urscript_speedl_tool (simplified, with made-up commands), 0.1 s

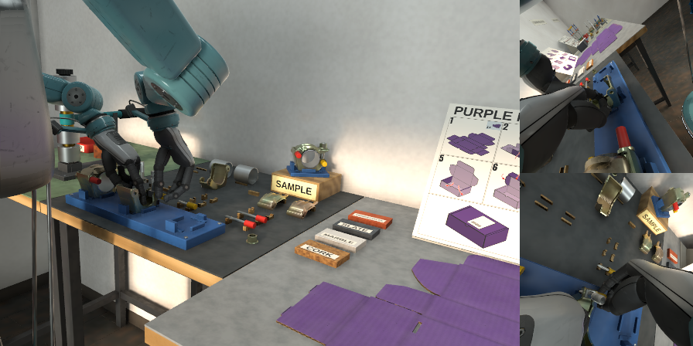R -188 285 874, -28 88 -38, 78 44 45, 3, tips 13 39 124, 22 61 127, 4 54 125. L -280 299 895, 1 100 0, -93 1 36, 0, tips 33 -78 94, 29 -110 121, 5 -40 64. Base. Camera 335, 1 25 97, 100 -6 0

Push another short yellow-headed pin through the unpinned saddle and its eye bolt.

right: speedl(in_tool([0.000, 0.000, 0.000, 0.00, 0.00, 0.00]), a=5)
right: rq_move(243)
right: set_thumb([-0.002, -0.014, 0.002])
right: set_index([0.000, 0.013, -0.002])
right: set_middle([-0.001, 0.016, 0.002])
left: speedl(in_tool([0.000, 0.000, 0.000, 0.00, 0.00, 0.00]), a=5)
left: rq_move(255)
left: set_thumb([0.000, 0.000, 0.000])
left: set_index([0.000, 0.000, 0.000])
left: set_middle([0.000, 0.000, 0.000])
set_base([0.000, 0.000, 0.00])
